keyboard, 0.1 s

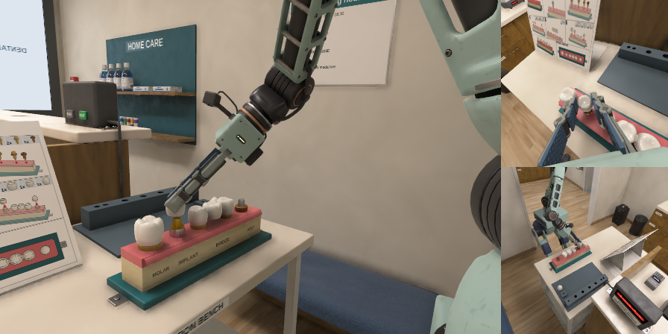R -123 169 542, -68 73 -9, -13 1 99, 32. Camera 315, 1 20 98, 100 -4 0

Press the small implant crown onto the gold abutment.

> d1 f5 x32
